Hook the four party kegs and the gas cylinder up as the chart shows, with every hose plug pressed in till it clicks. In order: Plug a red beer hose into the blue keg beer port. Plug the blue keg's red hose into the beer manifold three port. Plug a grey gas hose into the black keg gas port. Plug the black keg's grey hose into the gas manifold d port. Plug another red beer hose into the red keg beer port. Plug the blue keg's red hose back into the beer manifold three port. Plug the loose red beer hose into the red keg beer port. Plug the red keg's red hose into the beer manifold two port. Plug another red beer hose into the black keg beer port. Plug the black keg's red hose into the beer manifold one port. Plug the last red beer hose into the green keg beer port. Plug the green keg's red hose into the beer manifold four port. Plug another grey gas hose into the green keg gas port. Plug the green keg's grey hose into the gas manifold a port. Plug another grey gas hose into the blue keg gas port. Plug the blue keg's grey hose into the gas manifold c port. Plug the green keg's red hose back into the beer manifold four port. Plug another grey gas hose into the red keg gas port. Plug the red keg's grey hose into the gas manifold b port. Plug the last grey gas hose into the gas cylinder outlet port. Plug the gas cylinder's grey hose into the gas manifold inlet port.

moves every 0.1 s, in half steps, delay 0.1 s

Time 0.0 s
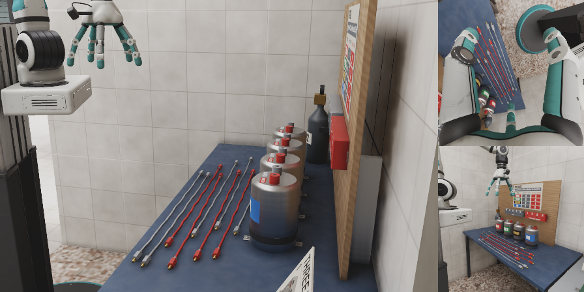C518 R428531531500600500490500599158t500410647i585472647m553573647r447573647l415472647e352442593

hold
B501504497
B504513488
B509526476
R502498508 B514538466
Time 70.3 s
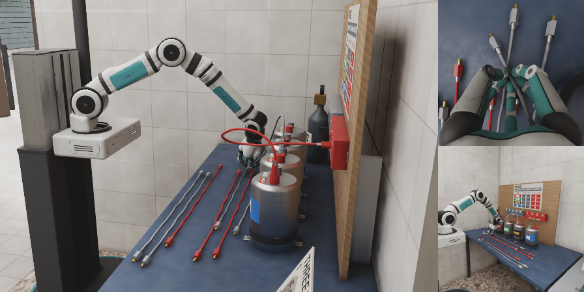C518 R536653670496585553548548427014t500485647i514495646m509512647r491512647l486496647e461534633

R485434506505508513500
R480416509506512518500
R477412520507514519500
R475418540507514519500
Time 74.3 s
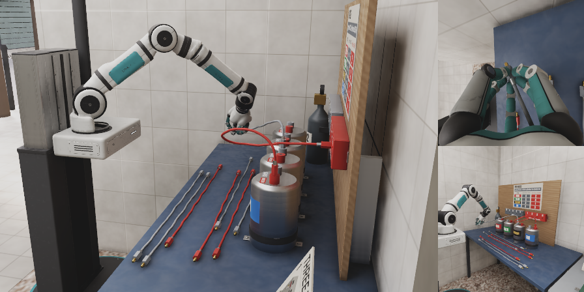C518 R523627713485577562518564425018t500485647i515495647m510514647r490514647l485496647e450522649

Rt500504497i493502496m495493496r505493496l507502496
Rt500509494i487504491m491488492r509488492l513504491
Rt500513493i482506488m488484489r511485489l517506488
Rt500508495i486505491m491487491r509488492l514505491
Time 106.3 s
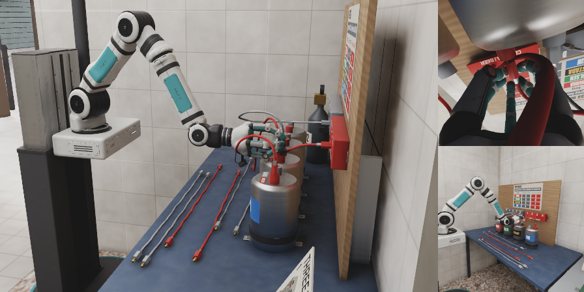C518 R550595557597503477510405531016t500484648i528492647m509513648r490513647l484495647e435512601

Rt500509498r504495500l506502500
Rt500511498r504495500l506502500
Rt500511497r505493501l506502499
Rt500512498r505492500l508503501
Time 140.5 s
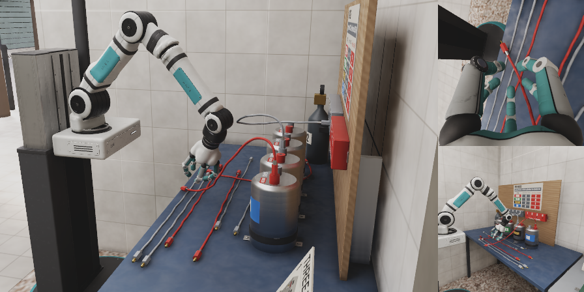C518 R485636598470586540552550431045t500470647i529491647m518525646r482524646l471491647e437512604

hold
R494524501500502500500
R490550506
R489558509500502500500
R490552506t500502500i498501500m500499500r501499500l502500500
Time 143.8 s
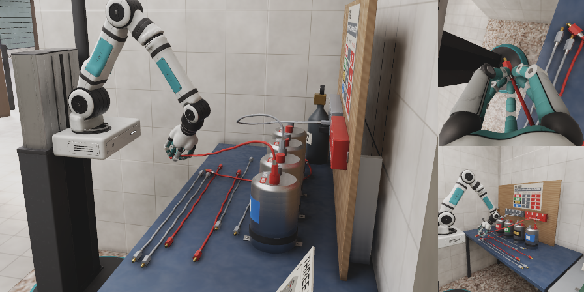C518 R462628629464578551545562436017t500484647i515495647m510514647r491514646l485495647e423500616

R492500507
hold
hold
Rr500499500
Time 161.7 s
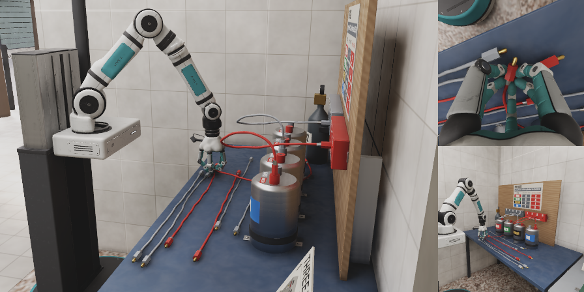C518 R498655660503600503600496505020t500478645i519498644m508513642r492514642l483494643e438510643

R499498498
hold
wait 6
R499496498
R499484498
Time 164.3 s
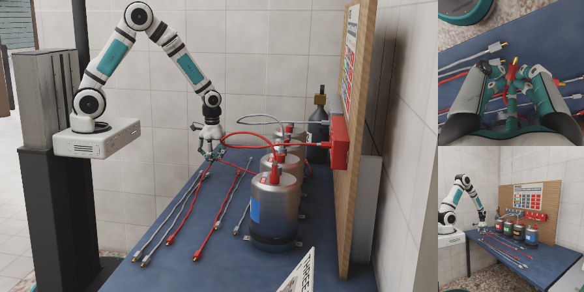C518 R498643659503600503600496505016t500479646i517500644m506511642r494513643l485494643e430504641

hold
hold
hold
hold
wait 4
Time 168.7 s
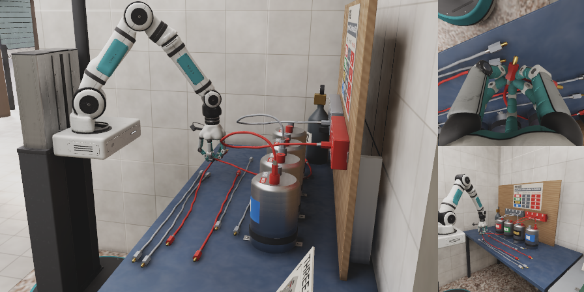C518 R498643659503600503600496505015t500479646i516501644m505510641r494513643l486494643e430504641

hold
hold
hold
hold
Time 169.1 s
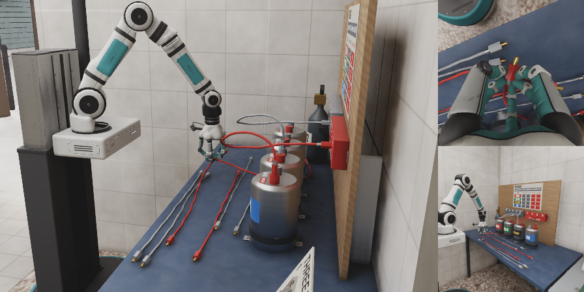C518 R498643659503600503600496505014t500480645i515500644m505510641r494513643l486494643e430504641

hold
hold
hold
hold
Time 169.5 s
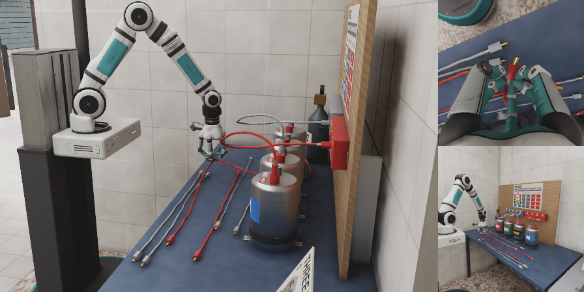C518 R498643659503600503600496505014t500480645i516501644m505510641r494513643l486494643e430504641

hold
hold
hold
hold
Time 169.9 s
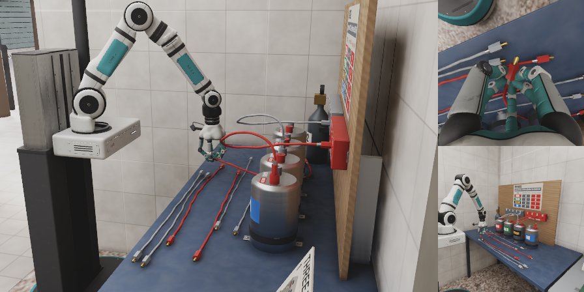C518 R498643659503600503600496505013t500480645i514502643m504508640r494512643l486494643e430504641

hold
hold
hold
hold
hold
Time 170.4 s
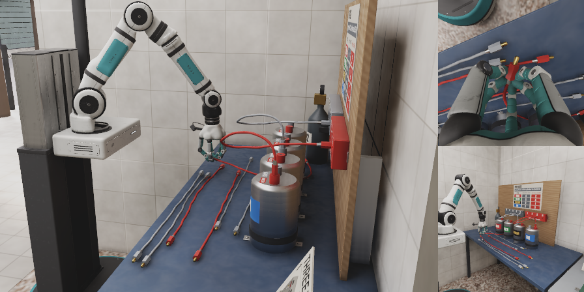C518 R498643659503600503600496505013t500480645i515503643m504508640r494513643l486494643e430504641

hold
hold
hold
hold
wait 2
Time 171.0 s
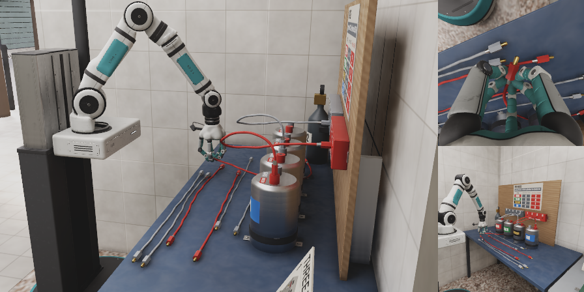C518 R498643659503600503600496505013t500480646i514503643m504508640r494513643l486494643e430504641

hold
hold
hold
hold
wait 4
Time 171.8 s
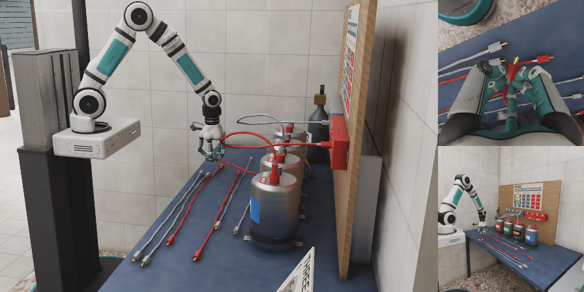C518 R498643659503600503600496505013t500480646i514503643m504508640r494513643l486494643e430504641

hold
hold
hold
hold
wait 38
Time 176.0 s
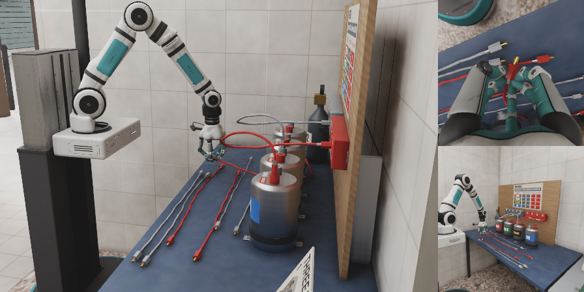C518 R498643659503600503600496505013t500480645i514503643m504508640r494513643l486493643e430504641

hold
hold
hold
hold
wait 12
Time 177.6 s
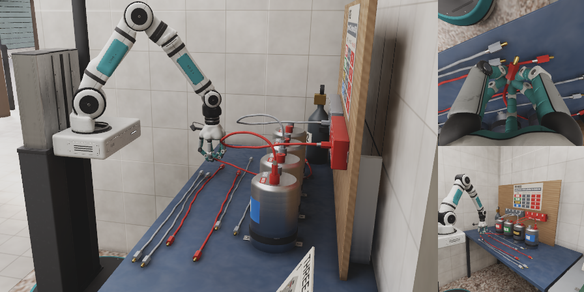C518 R498643659503600503600496505013t500480645i514503643m504508640r494513643l486493643e430504641

hold
hold
hold
hold
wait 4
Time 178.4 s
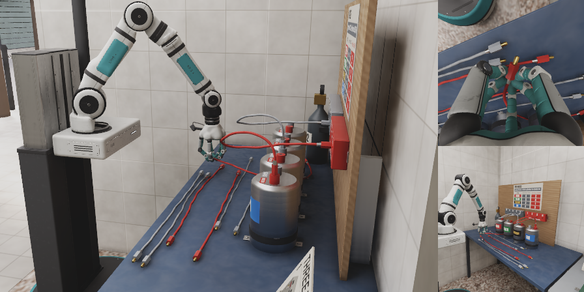C518 R498643659503600503600496505013t500480645i514503643m504508640r494513643l486493643e430504641

hold
hold
hold
hold
hold
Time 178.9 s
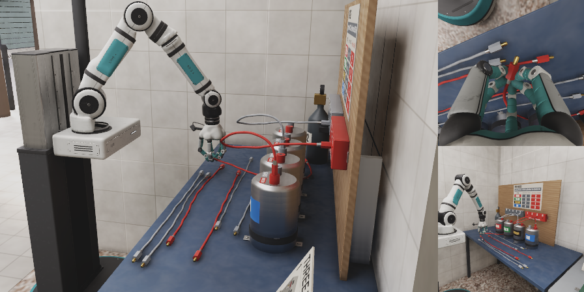C518 R498643659503600503600496505013t500480645i514503643m504508640r494513643l486493643e430504641

hold
hold
hold
hold
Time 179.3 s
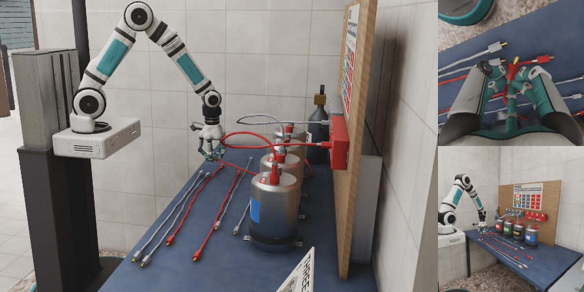C518 R498643659503600503600496505013t500480645i514503643m504508640r494513643l486493643e430504641

hold
hold
hold
hold
hold
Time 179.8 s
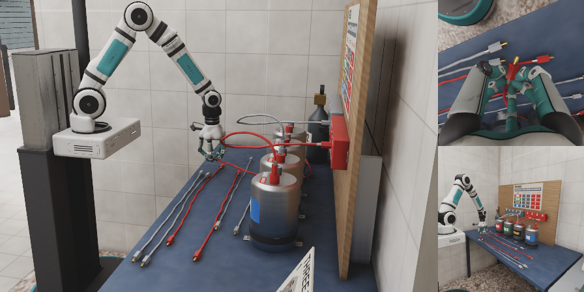C518 R498643659503600503600496505013t500480645i514503643m504508639r494513643l486493643e430504641

hold
hold
hold
R476486486500490500500t500515492i483498491m497493495r507487491l514507491
R453472474500478500500i482498490m496492495r507486490
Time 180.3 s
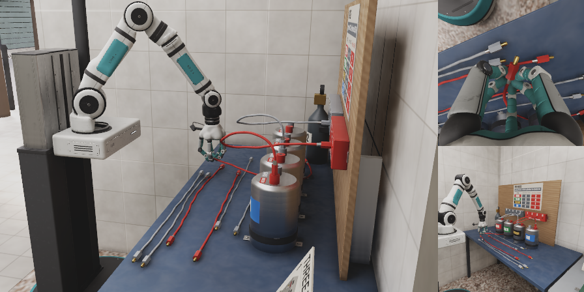C518 R498643659503600503600496505013t500480645i514503643m504508639r494513643l486493643e430504641

R438462465500474500500l515507491
R435460460498472501500t500515492i482499490m496492495
R436462454498470501500
R438464450498468501500
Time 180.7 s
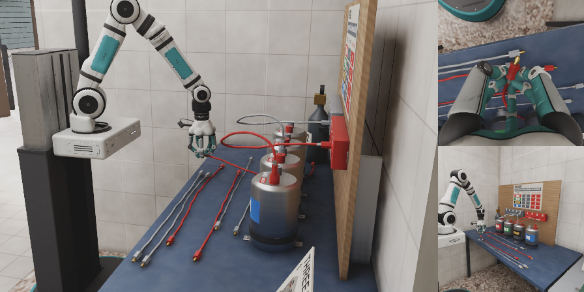C518 R486636652503600503597496524012t500481645i514503643m503507639r494513643l487493643e418497637

R443464446497470502500
R445464442497470502500
R447466438498470501500
R450466434498470501500
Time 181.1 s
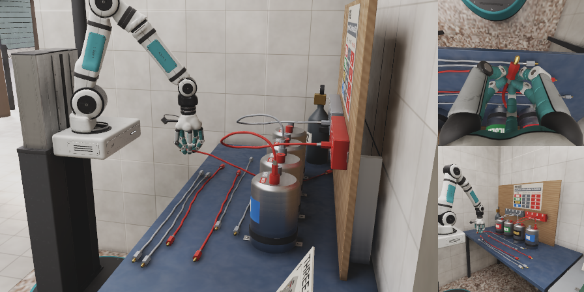C518 R473628641502600502589497546012t500481646i515503643m503507639r494512643l487493643e403492632

R453466432497470502500
R457468430497470502500
R457468430498470501500
R459468429498470501500
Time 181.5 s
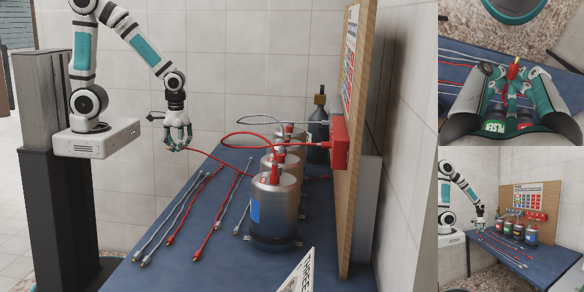C518 R463621626501600502576498566012t500481646i515503643m503507639r494512643l487493643e388490629

R459468429497470502500
R459470429496470500500
R459472427496472500500
R460472424497476502500
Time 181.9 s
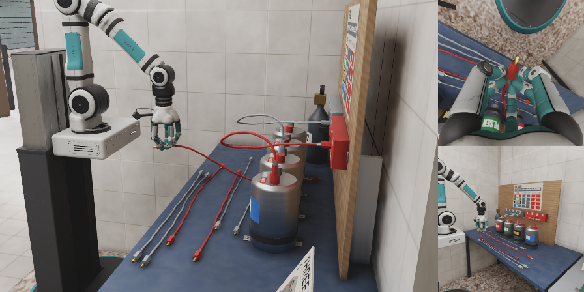C518 R454615611501600501558499581012t500481646i515503643m503507639r494512643l487493643e376490632

R460476417498482501500
R461480409498488501500
R460484408498490501500
R460484408498492501500
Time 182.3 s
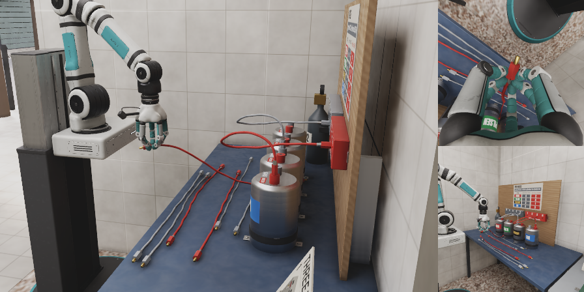C518 R445609593500600500546499589012t500481646i515503643m503507639r494512643l487493643e372491637

R460484408498492501500
R460484405498492501500
R460484405498492501500
R459484406498490501500
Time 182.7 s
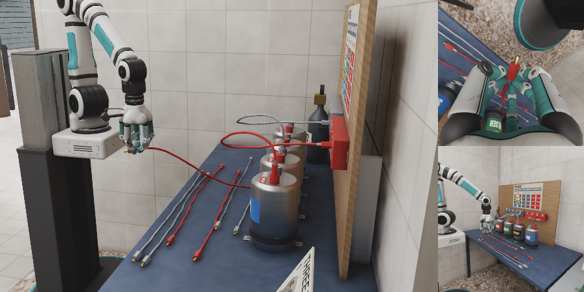C518 R436606573501600501539499592012t500481646i515503643m503507639r494512643l487493643e377490637

R460484408498490501500
R460484408498492501500
R460484405498492501500
R460484405498492501500
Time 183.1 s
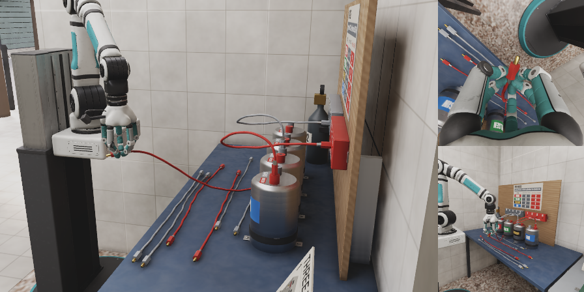C518 R427603554501600501532499595012t500481646i515503643m503507639r494512643l487493643e384490630

R460484408498492501500
R458484409498490501500
R458484409498490501500
R461484409498492501500
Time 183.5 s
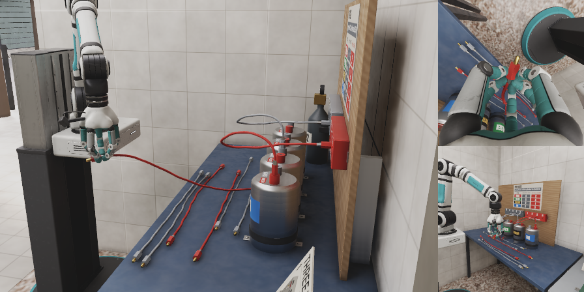C518 R418599533500600500526499597012t500481646i515503643m503507639r494513643l487493643e388491618

R461484409498492501500t500513493i484497492m497494497r506488493l511507493
R460484412498492501500t500511494i487497493m499496498r505490494l509506494
R462484420498492501500t500511495i488496494m499496499r504491495l508506495
R467486431498492501500i487496494
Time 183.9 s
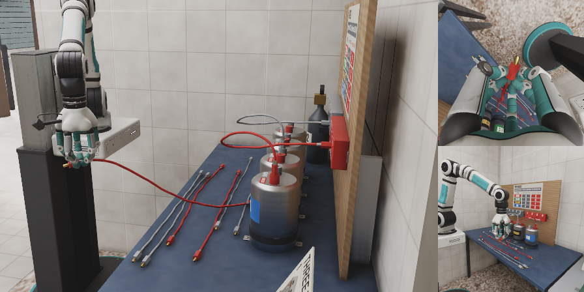C518 R409596513500600500519500598012t500480646i515503643m504508640r494513643l487493643e390494604

R477490453r504490494
R488494475500498500500
Rt500512494l509506494
R500498500
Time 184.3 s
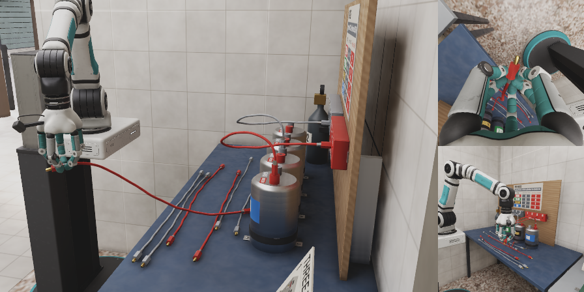C518 R404594502500600500515500599012t500480646i515503643m504508640r494513644l487493643e389497596

hold
hold
hold
hold
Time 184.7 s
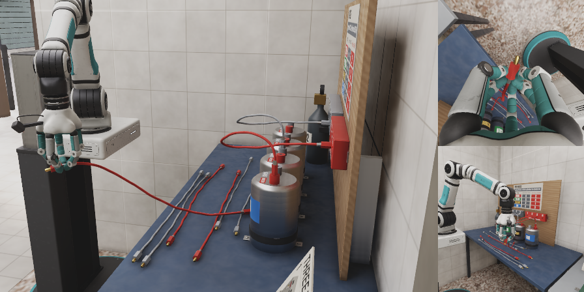C518 R404594501500600500515500599012t500480646i515503643m504508640r494513644l487493643e389497596

hold
R500498504
hold
hold
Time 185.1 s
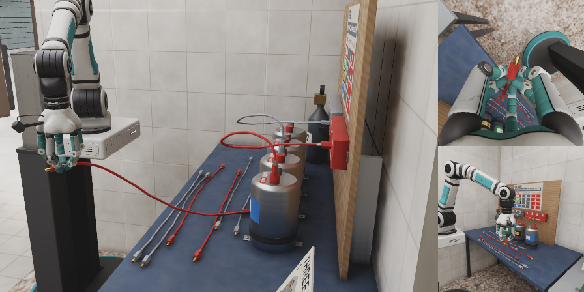C518 R404594502500600500515500599012t500480646i515503643m504508640r494513644l487493643e389497596

hold
R497476506495500499500
R491452512490500499500
R482430520487502498500
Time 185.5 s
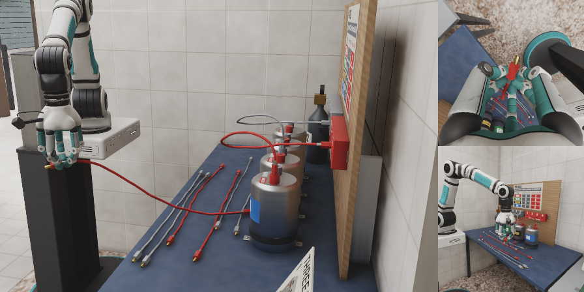C518 R404591502500600497515502599012t500480646i515503643m504508640r494513643l487493643e389496598

R470420524485504497500
R452424528485508497500
R433436528487514498500
R418450522491518501500
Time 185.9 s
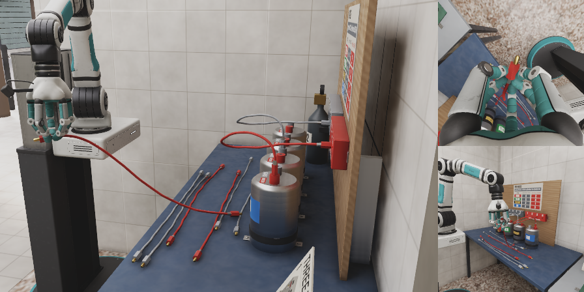C518 R395575507501599486520513597012t500480646i515503643m504508640r494513644l487493643e386491613

R415462513494518501500i486497494
R432472479494514501500t500513493i485497493m498495497r505489493l511506493
R459480445494508501500t500514492i483498491m497493496r507487491l513507492
R499494424497498502500t500513494i485497493m498494498r505489494l511506494
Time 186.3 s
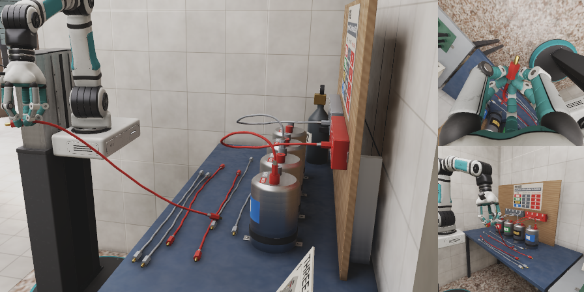C518 R379567506499598480531519593012t500480646i515503644m504508640r494513643l487493643e384490620

R534502415498490501500t500512494i486497493m499495498l509506494
R550506415496488500500t500513493m498494497r505489493l511506493
R553506416496488500500t500515492i482498491m496492496r507486491l513507492
R554506418494488501500t500517491i480499489m495491494r508485489l515508490
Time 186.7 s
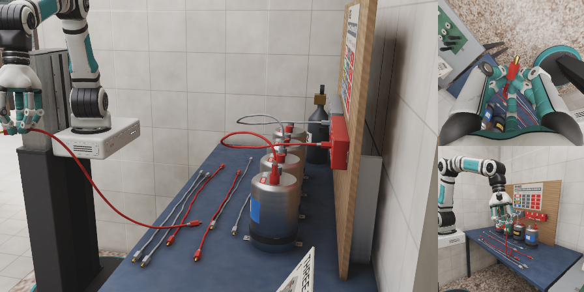C518 R386568487500598478525521595012t500480646i515503644m504507640r494513644l487493644e384494604

R554506418493490500500t500517490i479499488m494490493r509484488l516509489
R553506420492490498500
R556506421492488498500t500517490
R561506427490488499500
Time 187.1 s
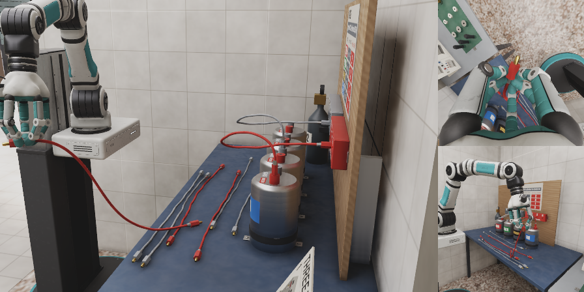C518 R398569469502597475517525595011t500481646i514503644m503507640r494513644l487493643e387500588

R567508433490488499500
R574510440490488499500
R578512447492488498500
R583512456493486500500
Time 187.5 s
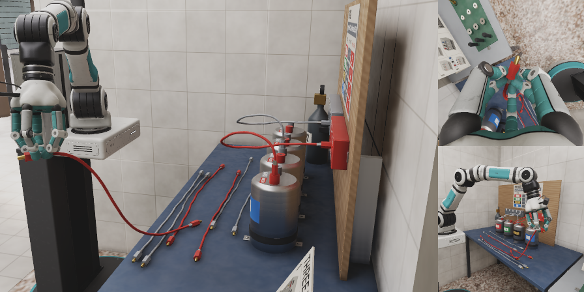C518 R414572454505595469508530595011t500481646i514503644m503507640r494513644l487493643e393509575

R587512463493486500500
R589512466492486498500
R590512468491486496500t500515492i483498491m496492496r507486491l513507492
R590514468491488496500t500516491i481498489m495491494r508485489l515508490
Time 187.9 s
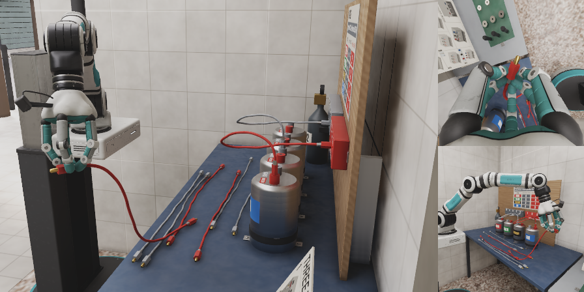C518 R433575445509593465498535594011t500481646i514503644m503507640r494513644l487493643e400519566

R588514469489488497500t500515492i483498490m496492495r507486491l513508491
R582512470489488497500t500513493i485497492m498494496r506488492l511507493
R573508474489490497500t500515492i483498490m496492495r507486491l513508491
R548506483491492496500t500517491i480498489m495491494r508485489l515508490
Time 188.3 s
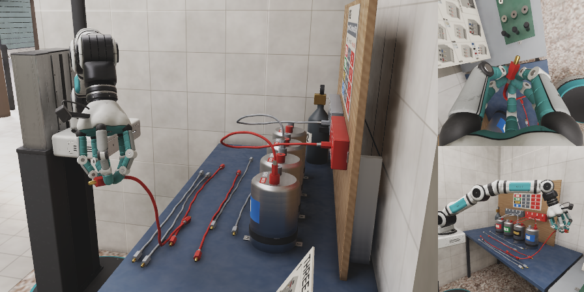C518 R453578437514591460491542590012t500481646i515503644m503507640r494513644l487493644e409531559

R525502492t500515492i483498491m496492496r507486491l513508492
R509496499t500513493i485497492m498494497r506488492l511507493
Ri486497493m498495498r505489493l510506494
hold
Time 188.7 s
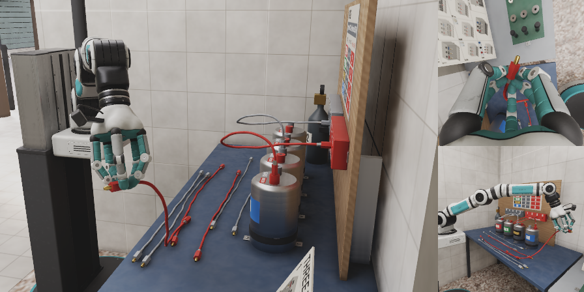C518 R458579435516589458489544589012t500481647i515503644m503507641r494513644l487493644e412537556

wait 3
R497496502
hold
R498496504
hold
hold
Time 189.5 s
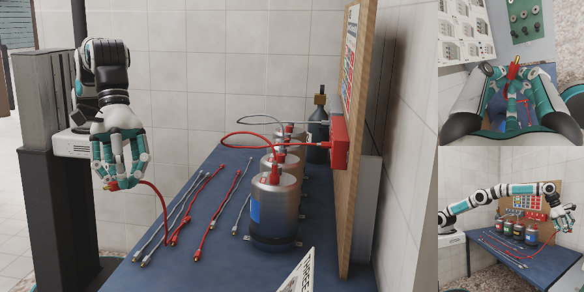C518 R458579435516589458489544589012t500481647i515503644m503508641r494513644l487493644e412537556

R494520510503500501500
R490544518508500502500
R486560524512500505500
R486568527512500505500
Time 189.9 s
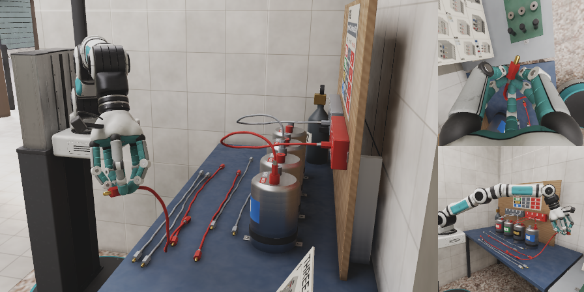C518 R457584437515590460488542590012t500481647i515503644m503508641r494513644l487493644e412535557

R487572529512500505500
R485572530512500505500
R488572530512500505500
R488570535512500505500
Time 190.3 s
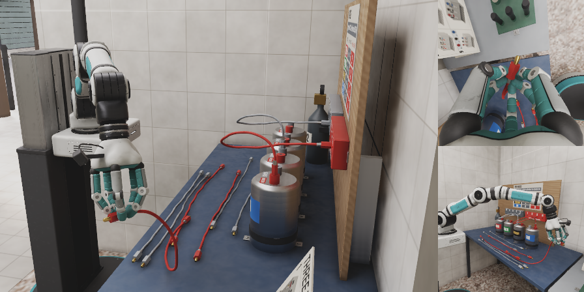C518 R454600443512594468487533594012t500481646i515503644m503508641r494513644l487493644e411534558

R492566542512500505500
R495562547512498505500
R498558552512498505500
R501554557512496505500
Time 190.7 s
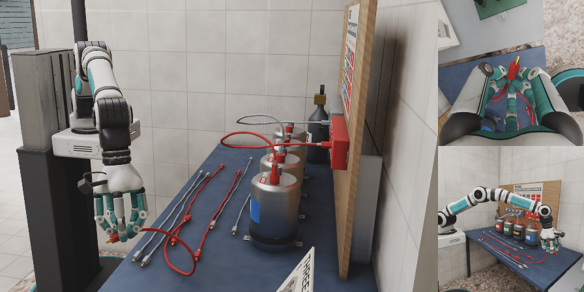C518 R453616451509597477486524596012t500481646i515503644m503508641r493513644l487493644e411533559

R505546564512494505500i484497492m497494496r506488492l512507492
R507540568512494505500i485497493m498494497r505489493l511507493
R512532572512494505500
R516526574509494504500t500514492i483498491m497493496r507487491l513508492
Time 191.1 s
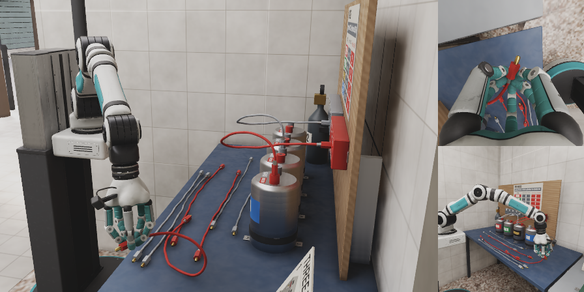C518 R454627465506599486482515597012t500481647i515503644m503507641r493513644l487493644e413529561

R517520576506492503500t500516491i481498489m496491494r508485490l515508490
R519516577506490503500t500513493i485497492m498495497r506489493l511507493
R519512577506490503500
R520510578506490503500
